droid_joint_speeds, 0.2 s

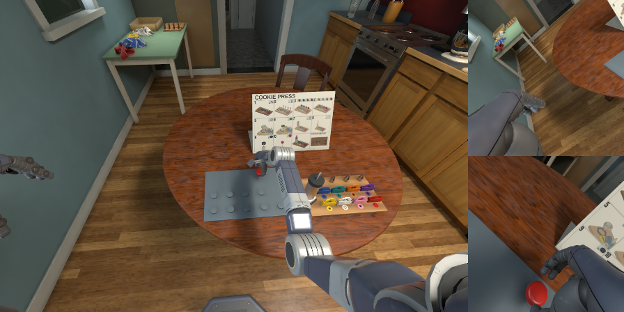R joints -4 35 6 58 5 -56 -14, 646 -172 800, 1 0 -100, 98 17 1, 46, tips 15 18 124, 23 79 125, 6 80 125, -10 40 65, -21 39 58. L joints 96 77 -40 122 91 -104 19, 322 370 1163, 0 0 -100, -100 0 0, 96, tips 15 12 123, 21 -106 124, 4 -106 125, -13 -107 122, -28 -104 102. Torso joints 612. Base. Camera 113 -5 1473, 68 -6 -73, -8 -100 0

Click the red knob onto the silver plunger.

[0.00, -0.02, 0.00, -0.15, 0.02, 0.17, -0.03, 0.62, 0.001, 0.010, -0.003, 0.001, -0.009, -0.002, 0.000, -0.013, 0.000, -0.002, 0.001, -0.005, 0.000, 0.000, 0.000, 0.00, 0.00, 0.00, 0.00, 0.00, 0.00, 0.00, 0.00, 0.000, 0.000, 0.000, 0.000, 0.000, 0.000, 0.000, 0.000, 0.000, 0.000, 0.000, 0.000, 0.000, 0.000, 0.000, 0.000, 0.000, 0.000, 0.00]
